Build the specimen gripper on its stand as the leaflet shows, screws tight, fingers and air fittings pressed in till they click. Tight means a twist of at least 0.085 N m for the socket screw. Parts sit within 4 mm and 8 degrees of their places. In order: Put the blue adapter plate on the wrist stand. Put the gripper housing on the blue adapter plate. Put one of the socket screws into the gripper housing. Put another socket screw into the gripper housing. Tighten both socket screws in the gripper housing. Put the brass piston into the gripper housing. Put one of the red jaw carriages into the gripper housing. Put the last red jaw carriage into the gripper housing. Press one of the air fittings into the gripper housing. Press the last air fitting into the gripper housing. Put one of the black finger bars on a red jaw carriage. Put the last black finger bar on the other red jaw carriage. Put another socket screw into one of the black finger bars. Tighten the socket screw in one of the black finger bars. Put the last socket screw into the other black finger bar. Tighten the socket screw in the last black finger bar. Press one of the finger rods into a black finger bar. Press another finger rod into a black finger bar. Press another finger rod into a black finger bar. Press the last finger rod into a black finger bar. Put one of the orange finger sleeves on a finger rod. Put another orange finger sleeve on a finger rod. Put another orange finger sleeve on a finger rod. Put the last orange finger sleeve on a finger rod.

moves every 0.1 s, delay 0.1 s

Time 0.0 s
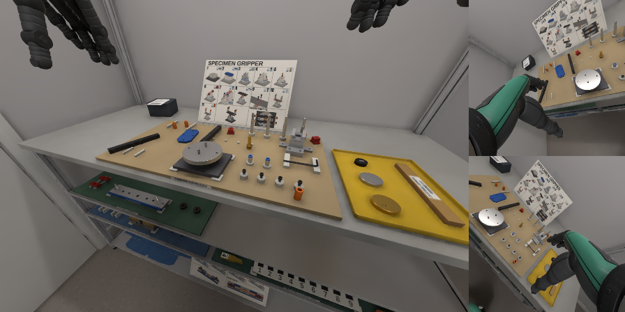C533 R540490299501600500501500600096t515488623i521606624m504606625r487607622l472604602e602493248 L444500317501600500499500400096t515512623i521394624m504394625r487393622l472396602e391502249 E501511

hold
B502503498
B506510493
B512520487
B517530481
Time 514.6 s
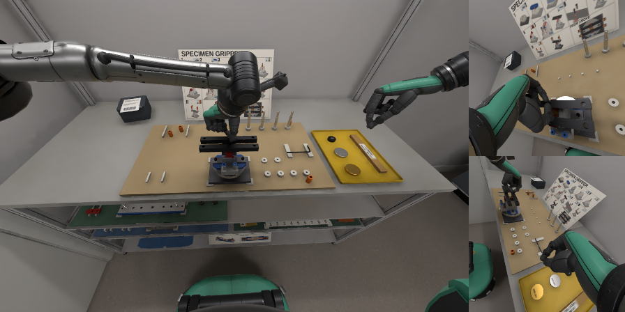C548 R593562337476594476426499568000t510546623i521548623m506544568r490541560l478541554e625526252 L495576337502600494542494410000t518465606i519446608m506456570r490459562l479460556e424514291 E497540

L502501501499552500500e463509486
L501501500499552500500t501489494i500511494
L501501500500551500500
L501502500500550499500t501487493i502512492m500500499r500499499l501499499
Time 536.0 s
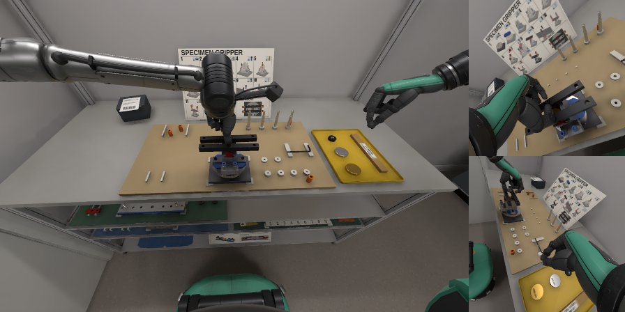C548 R593562337476594476426499568000t510545624i521549623m506544570r490541562l479540556e625525251 L495576337502600494517494402004t517467606i518439608m506457574r490460566l479461560e419511288 E497540

Rt502501500 L501499498500454501500
L502499498499453501500e539504509
L501500498499457501500t500497500i500503500
Rl500501500 L500500499500475501500t500495500i501505500
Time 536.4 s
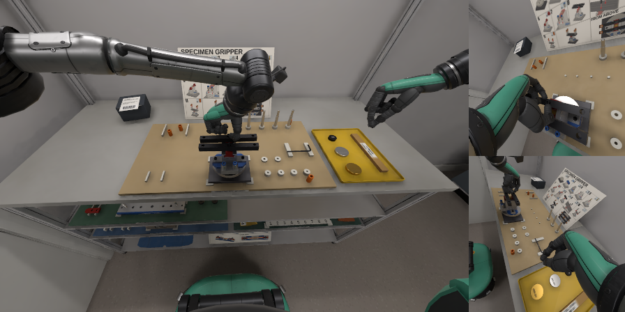C548 R593561336476594476426499568000t510545624i521548623m506544569r490541561l479540555e625525251 L496576336505600496576494435004t517467606i518439608m506457574r490460566l479461560e434511292 E497540

L499501500t500496500
L498500500i501505500
Lt500503500i500505500
Lt500499498i500503498
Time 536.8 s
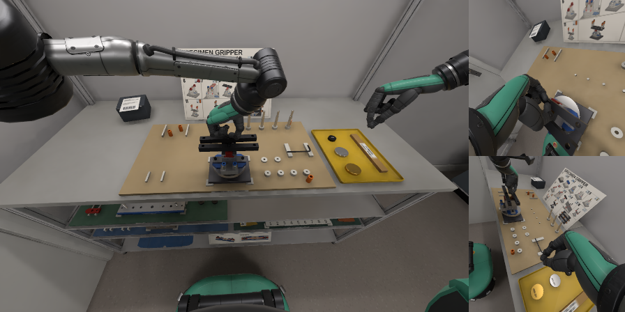C548 R593562337476594476426499568000t510545624i521548623m506544569r490541561l478540555e625526251 L495576336505600497588495454000t518464607i519444608m506457574r490460566l479461560e439513293 E497540

Lm500500499r500499499l500500499
Lt501495498i501503498m500500498r500499498l500500498
L500500500500505500500
L500500501499523500500t501495498i501504498m500500498r500500498
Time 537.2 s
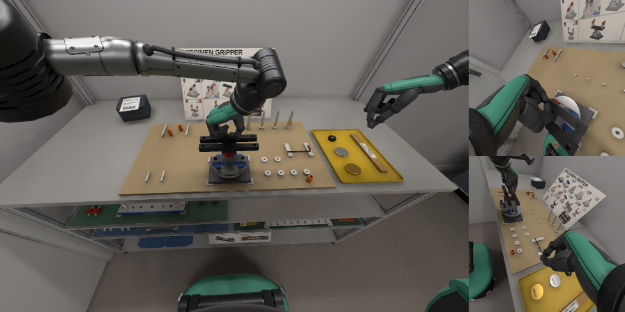C548 R593562337476594476426499568000t510545624i521548623m506544569r490541561l478540555e625526251 L495576336505600497588495454000t518465606i519445607m506456573r490459565l479461559e439513293 E497540

L499500501499541500500t500494498i500505498m500500498r500500498l500499499e471493494
L499500501499550500500t500494497
L500500501500552500500t500493497i501506497l501500499e460498489
L500501501500552499500t501492496i502507496m500500499r500500499
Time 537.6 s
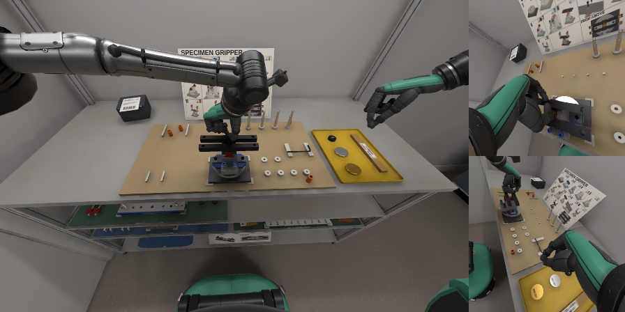C548 R593562337476594476426498568000t510545624i521548623m506544569r490541561l478540555e625526252 L495576337502600494554494416000t518464606i519445608m507456571r490459563l478460557e428511291 E497540

L500501501499552499500e461507487
L501501501499552500500t501491495i501509495m500500499l500500499
L502501500500551500500
L501501500500549499500e478513491
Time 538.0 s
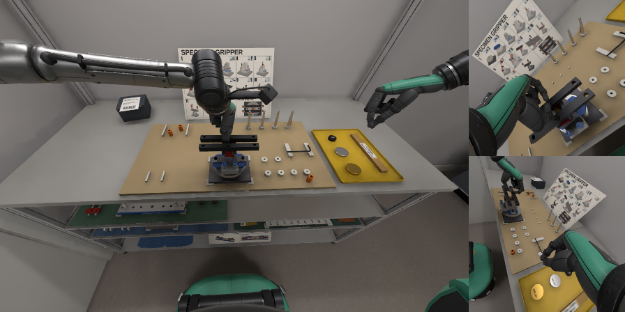C548 R593562336476594476426499568000t510545624i521548623m506544569r490541561l478540555e625525251 L495576338498600494479493402000t518464606i519445608m507456570r490459562l479461556e412513285 E497540

L501501500499548499500t501489494i502510494m500500499r500499499
L501501501499547499500
L502501501499547499500t501488494i502511494m500500499r500499499l500499499
L502501500499548499500
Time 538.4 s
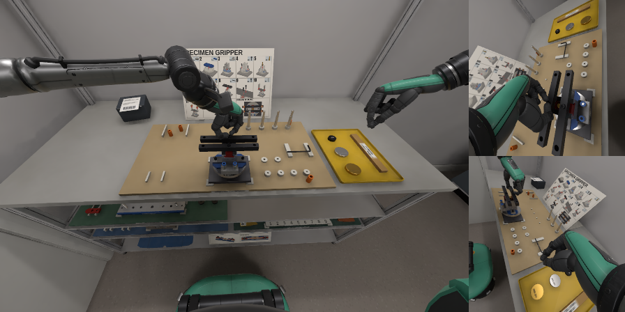C548 R593562337476594476426498568000t510545624i521548623m506544569r490541561l478540555e625526252 L496576338494600497420493441000t518464606i519445608m507456569r490459561l479460556e406520284 E497540

Ri500499500 L502501499499551500500t502487493i502512493m500500499r500500499
L501501498499552500500e528517516
L501501498499551500500t502486491i500513491r500500499l501500499
L501501499499537499500
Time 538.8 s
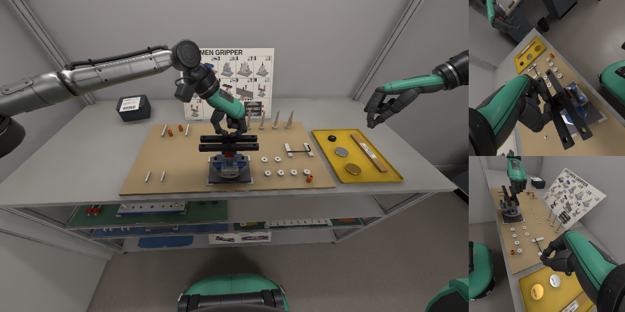C548 R593562337476594476426499568000t510545624i521548624m506544569r490541561l478540555e625526251 L496576338494600501401494511000t517464607i519445608m507456568r490459560l478459555e413529289 E497540

L501501500499517500500i503513492m500499499l500500499
L499501500t501493497i500507497m500500499
L498501500t500501500i499500500m500501500l500500501
Li499499500m500501501l500500501
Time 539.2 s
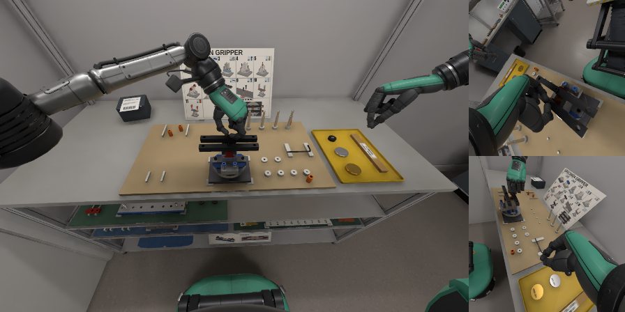C548 R593562337476594476426499568000t510545624i521548624m506544569r490541561l478540555e625526252 L497576338495600503410494543000t517464607i519445608m507456567r490458560l478459554e421531292 E497540

Lt500502500i499498500
Lt500503500i499497500
L499500500t500504500i499496500
Lt500502500
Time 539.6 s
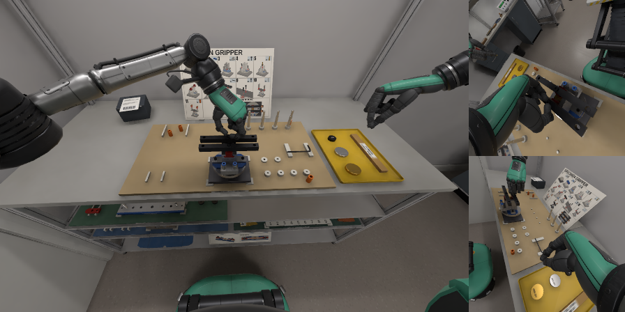C548 R593562337476594476426499568000t510545624i521548624m506544569r490541561l478540555e625526251 L496576338495600503410494543001t517466606i518443608m507457568r490458560l478460555e421531292 E497540

Li499497500m500500502r500500502l500500502
L500500500500495500500t500499500i500498500m500500504r500500503
L499500500500477500500m500500505r500500503e482495493
Rt502501500 L498499500500461499500m500499503l500500502
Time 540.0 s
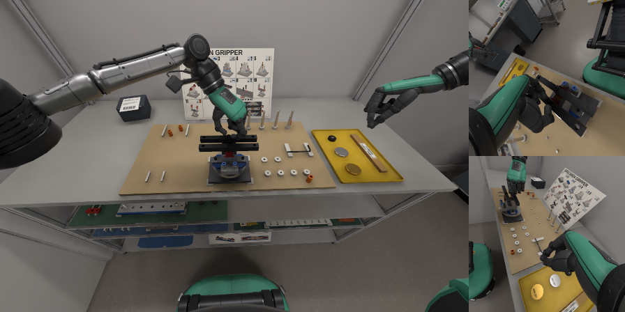C548 R593562337476594476426499568000t510545624i521548624m506544569r490541561l478540555e625525251 L496576338495600503409494540005t517468606i518439608m507457570r490459561l478460556e420532292 E497540

L497499500501455499500m500500502r500500502e468486484
L498500499500454499500
L499499499500454499500m500500501r500500502
L499499499501454500500r500501502l501501502
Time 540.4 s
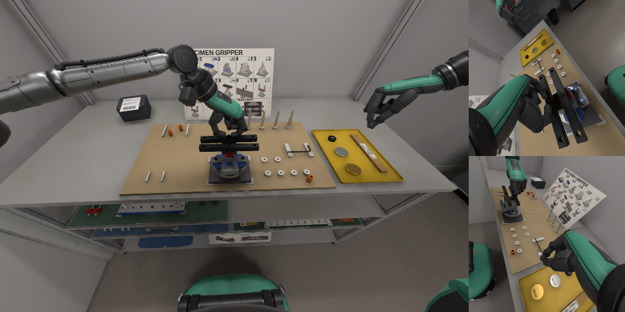C548 R593562337476594476426499567000t510545624i521548624m506544569r490541561l478540555e625526252 L495577338494600499402494479004t517467606i518439608m507457573r490459564l478460558e408526286 E497540

L499499499501453500500e497473493
L499499498500453500500l501501501
L500500498500454500500
L500500499501454500500e519485507
